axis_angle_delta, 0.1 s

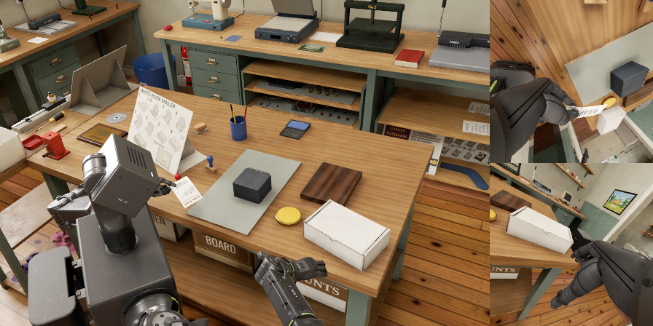R 517 39 117, 25 21 -94, 96 2 26, 79, tips 13 -6 105, 18 85 106, 3 85 105, -10 85 102, -24 85 88. L 257 575 172, 85 -53 0, 0 0 100, 0, tips 13 -36 103, 15 -43 104, 5 -38 52, -9 -36 47, -19 -35 43. Base. Camera 88 -711 1155, 27 77 -58, 92 -38 -7

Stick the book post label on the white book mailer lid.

right position: 0.0 0.0 0.0; rotation: 0.16 0.97 0.20 0.1; gripper: 7.9; thumb: 0.0 0.0 0.0; index: 0.0 -0.1 0.0; middle: 0.0 0.0 0.0; ring: 0.0 0.0 0.0; little: 0.0 0.0 0.0
left position: 0.1 0.0 0.0; thumb: 0.6 -1.9 -0.9; index: 0.3 1.8 -1.0; middle: 0.0 0.0 0.0; ring: 0.0 0.0 0.0; little: 0.0 0.0 0.0
base: 1.9 -6.2 6.3
